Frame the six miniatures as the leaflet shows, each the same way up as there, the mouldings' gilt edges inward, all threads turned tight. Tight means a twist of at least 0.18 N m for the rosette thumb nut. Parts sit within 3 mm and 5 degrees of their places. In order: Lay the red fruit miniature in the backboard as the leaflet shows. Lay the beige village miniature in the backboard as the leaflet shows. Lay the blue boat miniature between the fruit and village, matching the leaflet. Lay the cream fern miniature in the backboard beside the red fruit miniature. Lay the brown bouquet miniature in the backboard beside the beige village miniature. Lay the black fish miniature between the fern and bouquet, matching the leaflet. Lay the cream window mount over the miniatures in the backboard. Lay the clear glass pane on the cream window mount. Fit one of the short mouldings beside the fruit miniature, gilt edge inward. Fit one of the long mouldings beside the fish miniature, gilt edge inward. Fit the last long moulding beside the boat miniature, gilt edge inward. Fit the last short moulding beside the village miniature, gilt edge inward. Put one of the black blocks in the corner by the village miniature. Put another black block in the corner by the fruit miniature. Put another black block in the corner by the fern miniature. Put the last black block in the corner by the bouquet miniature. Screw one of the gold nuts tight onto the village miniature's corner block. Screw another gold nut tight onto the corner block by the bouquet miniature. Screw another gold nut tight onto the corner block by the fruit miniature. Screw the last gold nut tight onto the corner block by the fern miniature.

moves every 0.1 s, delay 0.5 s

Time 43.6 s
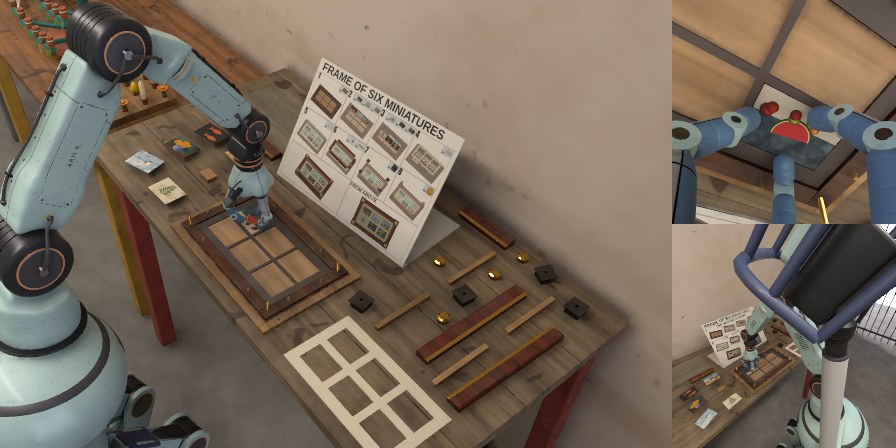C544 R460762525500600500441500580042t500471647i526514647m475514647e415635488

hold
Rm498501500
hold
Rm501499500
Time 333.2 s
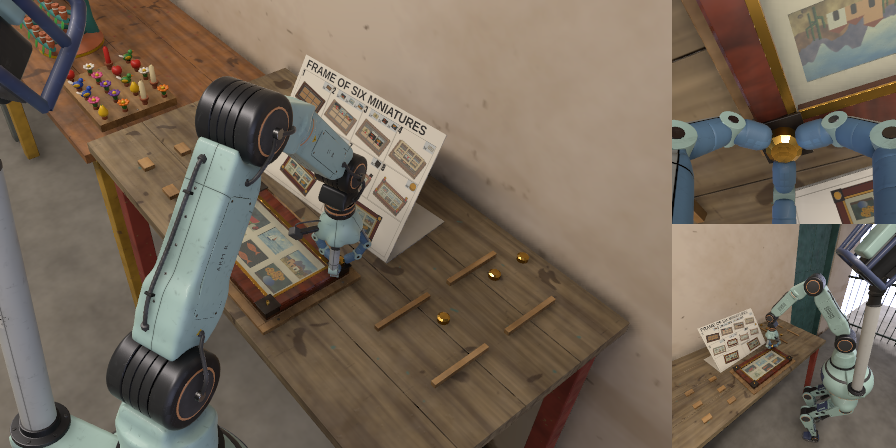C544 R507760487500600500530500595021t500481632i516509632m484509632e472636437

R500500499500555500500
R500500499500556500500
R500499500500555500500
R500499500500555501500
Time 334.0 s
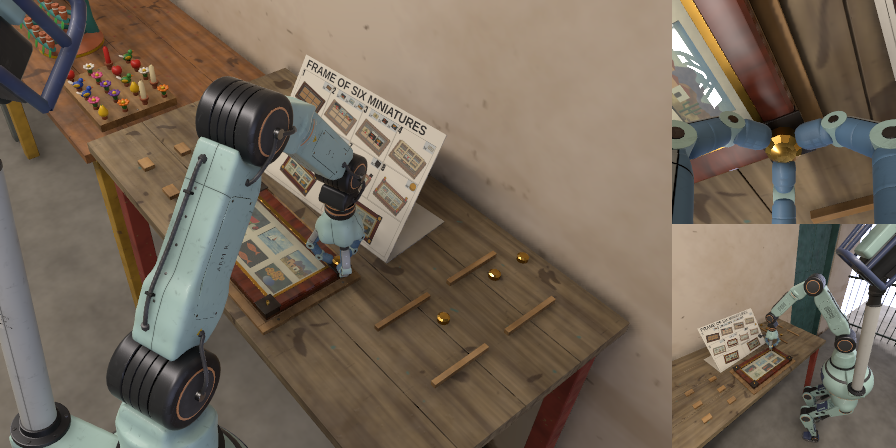C544 R507760487500600500592500462021t500481632i516509632m484509632e472636437

R500500500500550500500
R500500500500544500500
R500499500499530500500
hold
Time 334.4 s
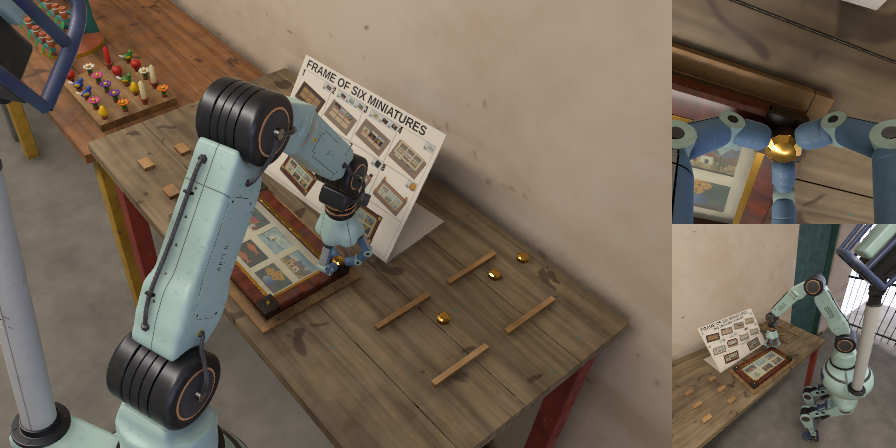C544 R507760487500600500534500406021t500481632i516508632m484509632e472636437

R500500500500503500500t500503499i494499497m505497497
Rt500502499i495500498m504498498
hold
R500499500500493500500t500501500i498499499m502499499
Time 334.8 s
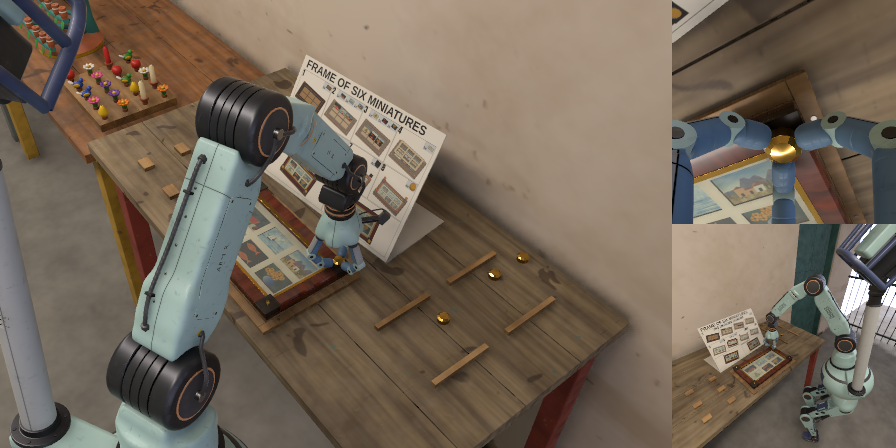C544 R507760487500600500465500406021t500481632i516508632m484509632e472636436

R500499500500480500500t500501500i500499500m501500500
R500499500500467500500t500498500i502500500m499501500
R500499500500454500500t500496499i504501499m497502499
R500499500500448500500
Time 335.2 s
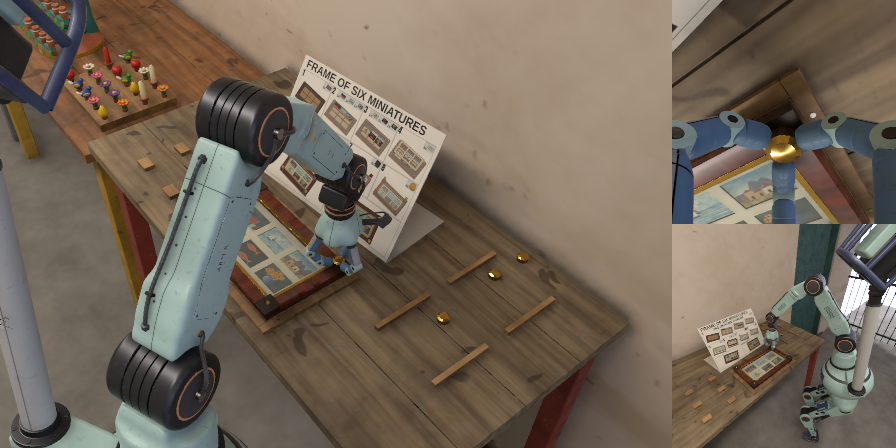C544 R507760487500600500459500409021t500481632i515509632m484509632e472636437

R500499500500445500500t500498500
R500500500500444500500i502501501
R500500500501445500500i501501501m499501501
R500500499501445500500i501501501
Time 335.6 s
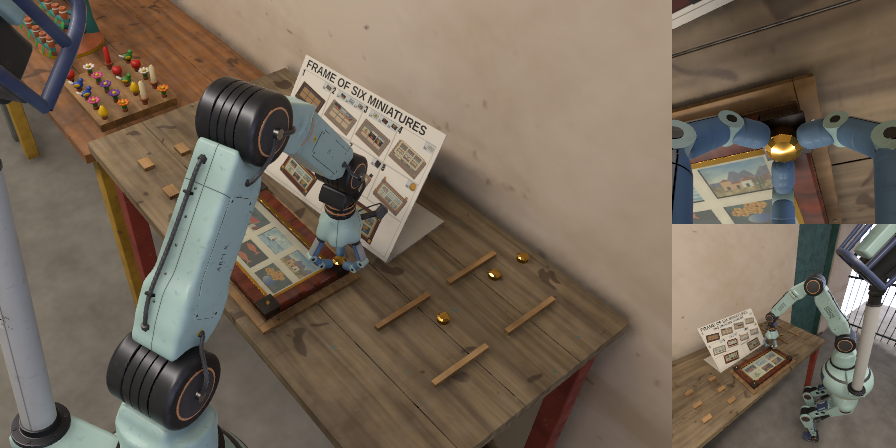C544 R507760487500600500495500400024t500479632i517510633m482510633e472636437

R500500499500445500500t500499501
R500500500500445500500
R500500501500445500500i500501500
R500500500500445500500
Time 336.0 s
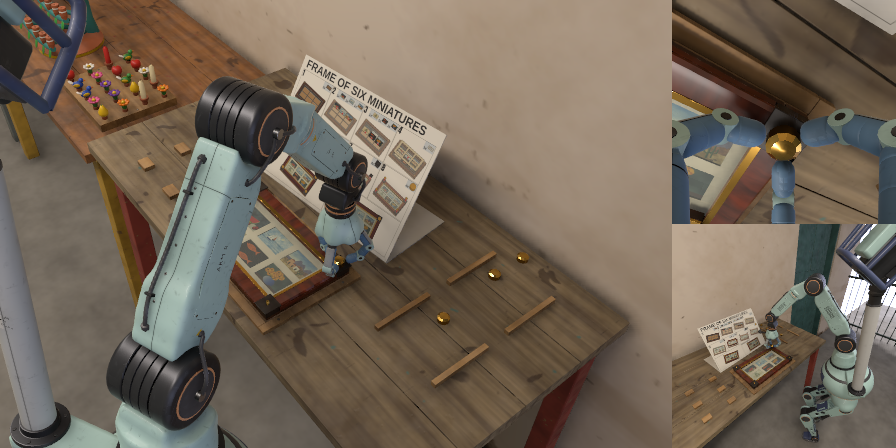C544 R507760487500600500570500429030t500477632i520511632m480511632e472636436

R500500500500445500500
R500500500501446500500
R500500500501446500500
R500500500500446499500
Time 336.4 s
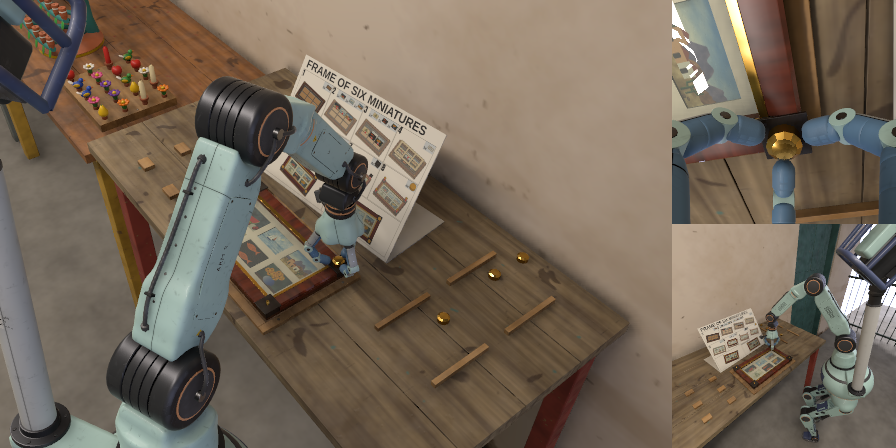C544 R507760487500600500600500504031t500476633i521511633m480512633e472636436

R500500500500445499500
R500500500500444500500
R501500500500445500500
R500500500500445500500
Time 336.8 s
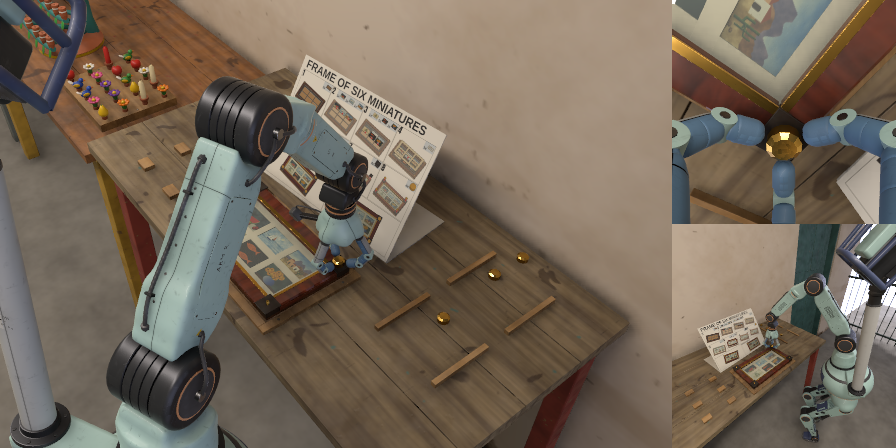C544 R507760487500600500564500577032t500476633i520512633m480512633e472636436

R500500500500444500500
R500500500500445500500
R500500500501445499500
R500500500501445499500
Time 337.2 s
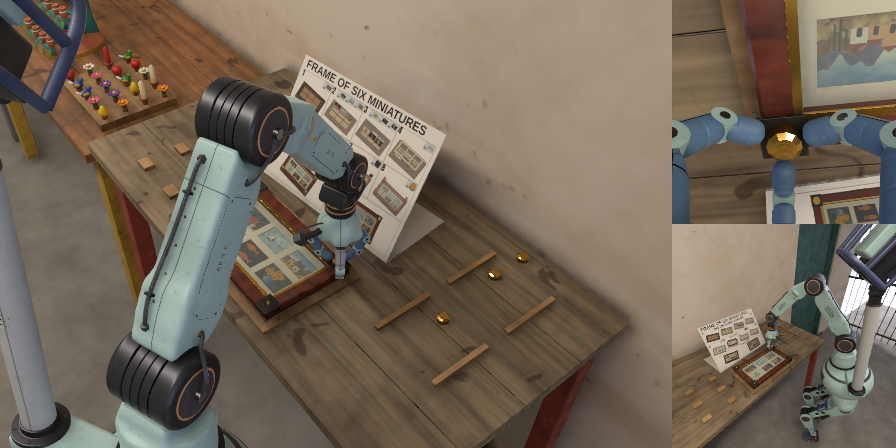C544 R507759487500600500487500599032t500476633i520512633m480512633e472636436

R500500500500444500500
R500500500500444500500
R500501500500446500500
R500501500500450499500
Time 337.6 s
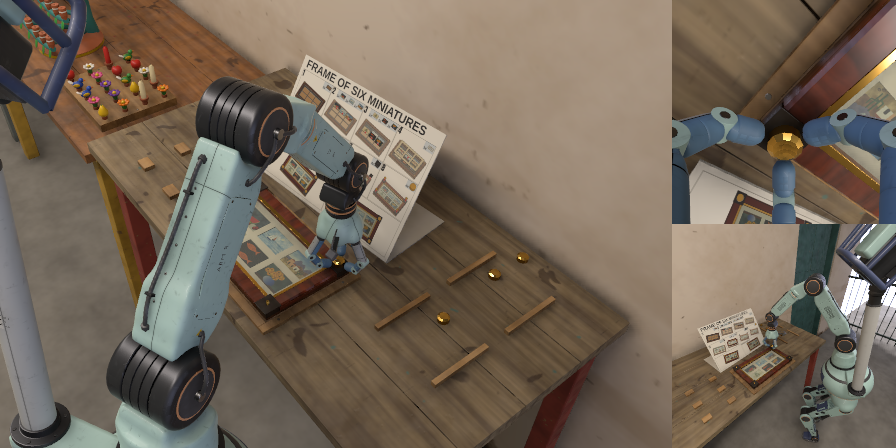C544 R507760487500600500418500557032t500476633i520512633m480512633e472636436

R500501500501457499500
R500501500501470500500
R500500500500486500500
R500500500
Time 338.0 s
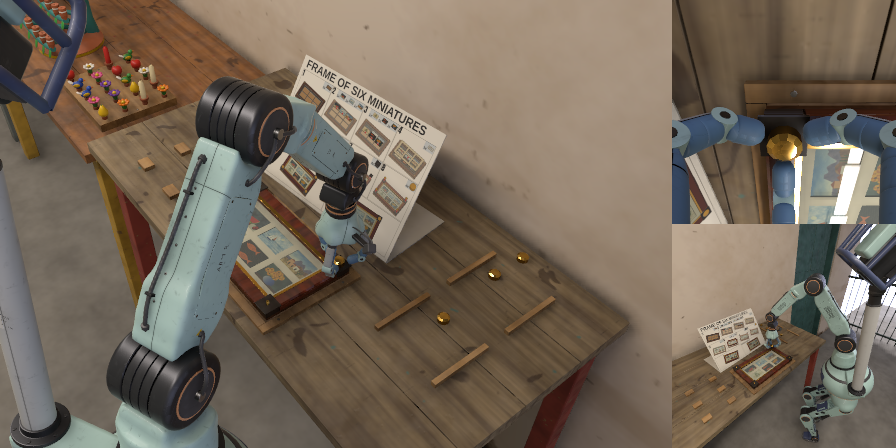C544 R507760487500600500403500477032t500476633i520512633m480512633e472636436

hold
hold
Rt500506500i496497500m504498500
hold
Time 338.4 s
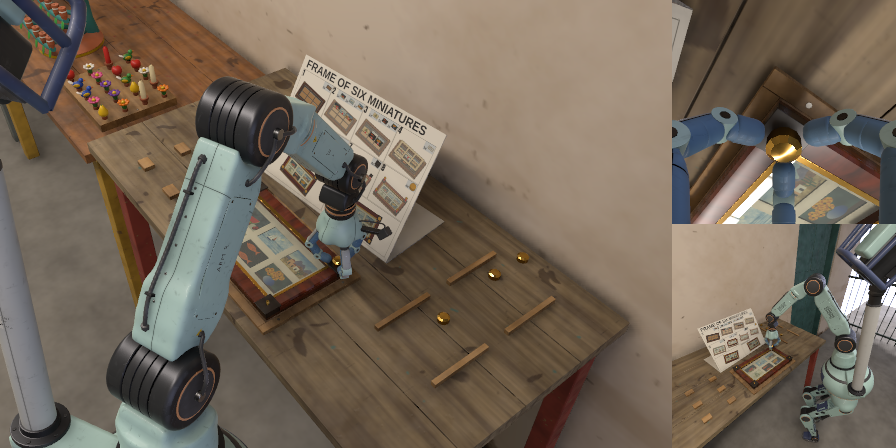C544 R507760487500600500429500430032t500476633i520512633m480512633e472636436

Ri496497500m504498500
Rt500504500i496498500m505497500
Rt500498500i498499500m500500499
Rt500501498i497499498m503498498
Rt500503497i495497496m506497496
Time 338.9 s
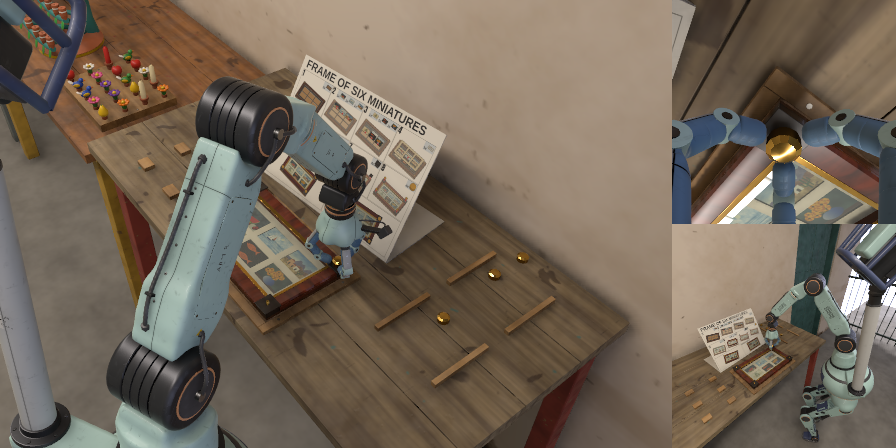C544 R507760487500600500429500429027t500479633i519511633m481511633e472636437

Rt500505497i494497496m507496496
R500500500500507500500t500503498i496498497m505497497
R500499500500519500500
R500499500500533500500
R500499500500546500500
R501499500500553501500i495498497
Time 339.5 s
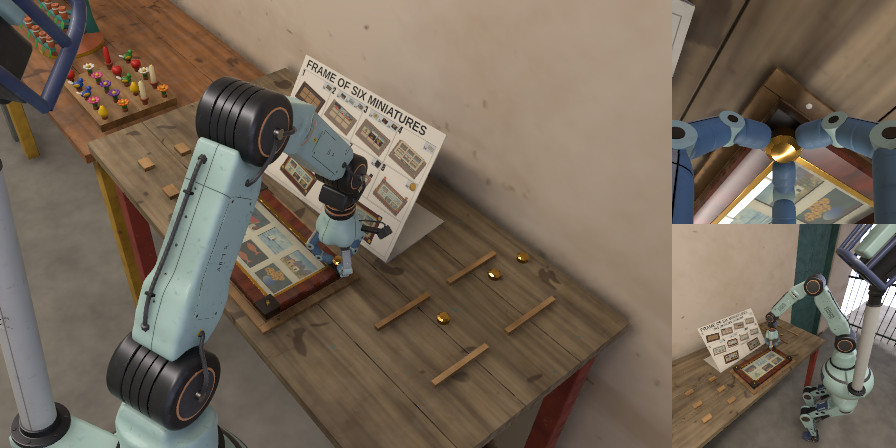C544 R507760487500600500429500429022t500481632i516509632m483510633e472636437

R501499500500554501500t500503498m505496496
R500499500499556500500t500504498i494497496m506495496
R500499500499555500500i493497496
R501499500500555500500
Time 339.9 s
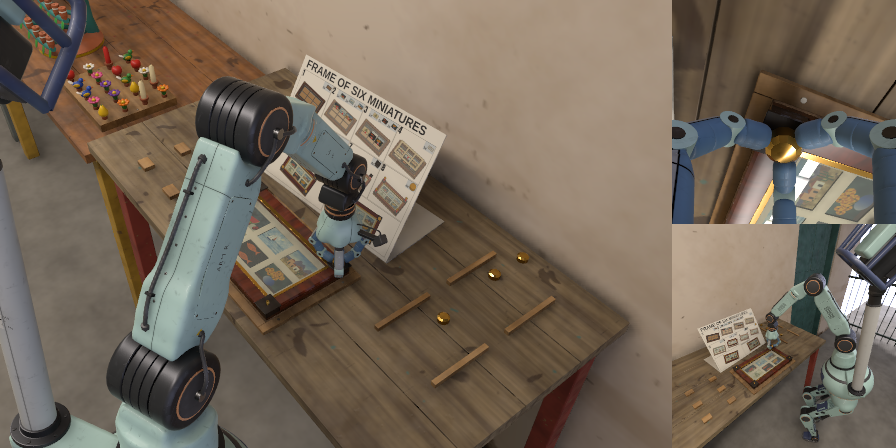C544 R507760487500600500408500460021t500481632i516509632m484510632e472636437

R501499499500555500500
R500499499500555501500
R500499500500554501500
R501499500500555500500
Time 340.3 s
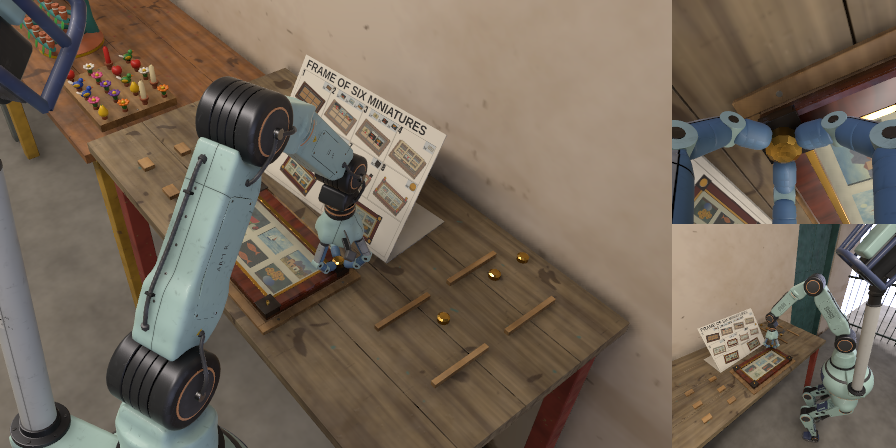C544 R507760487500600500408500540021t500481632i516508632m484510632e472636437

R501499500500556500500
R500499499500556501500
R500499499500555501500
R501499499499555500500
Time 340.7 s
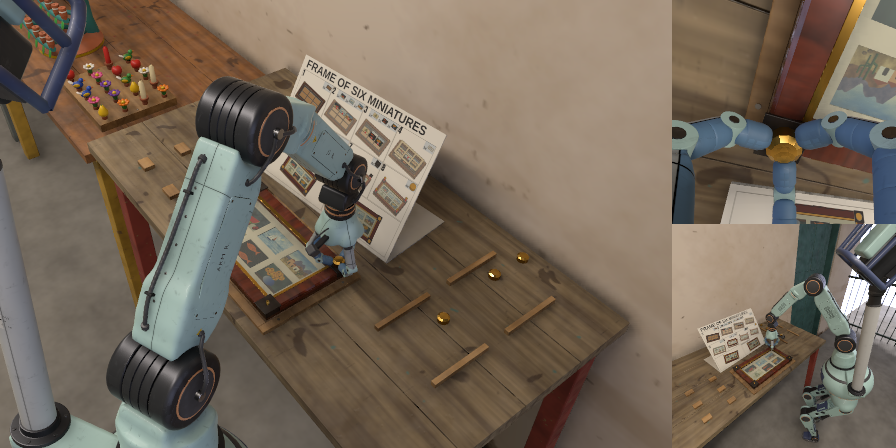C544 R507760487500600500467500594021t500482632i516509632m484510632e472636437

R500499499500554500500
R500500500500554501500
R500500499500555501500
R500499499500555500500
